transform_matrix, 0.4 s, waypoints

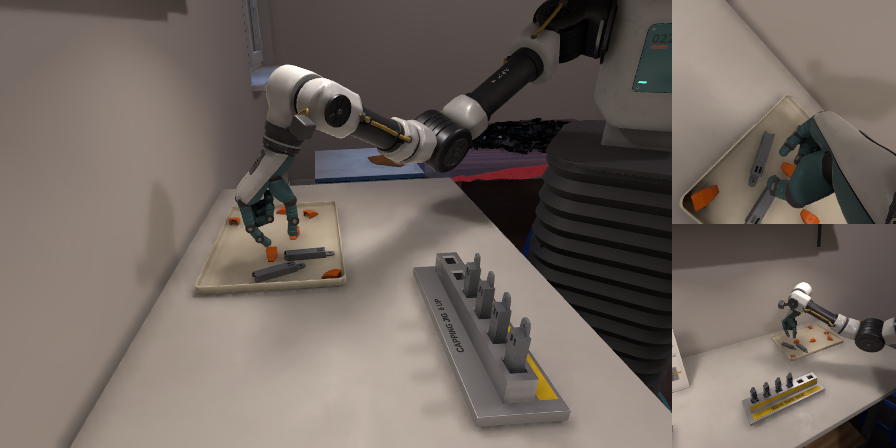R 590 -468 72, -18 18 -97, 75 -62 -25, 16, tips 15 25 124, 15 69 126, 7 43 74, -10 40 66, -22 39 60. Base. Camera 993 -53 366, -72 -53 -44, -58 82 -4
matrix: 0.642 0.746 -0.178 0.590 0.766 -0.617 0.179 -0.468 0.024 -0.251 -0.968 0.072; gripper: 0.016; thumb: 0.015 0.025 0.124; index: 0.015 0.069 0.126; middle: 0.007 0.043 0.074; ring: -0.010 0.040 0.066; little: -0.022 0.039 0.060
base: 0.000 0.000 0.000

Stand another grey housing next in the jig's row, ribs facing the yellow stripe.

matrix: 0.060 0.982 -0.179 0.588 0.998 -0.060 0.005 -0.472 -0.006 -0.179 -0.984 0.061; index: 0.014 0.068 0.126; middle: 0.006 0.043 0.074; little: -0.021 0.039 0.060
